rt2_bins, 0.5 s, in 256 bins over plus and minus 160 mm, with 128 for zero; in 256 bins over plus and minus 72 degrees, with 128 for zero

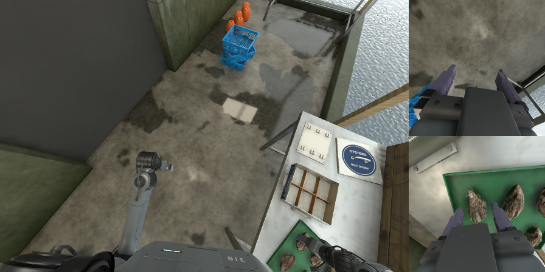R 18 -522 43, 0 0 -100, -60 -80 0, 66. L 304 246 109, 0 0 -100, 0 -100 0, 94. Base. Camera 216 6 870, 37 4 -93, 10 -100 0

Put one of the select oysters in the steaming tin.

0 128 128 115 128 128 128 77 128 128 128 128 128 128 0 128 128 128
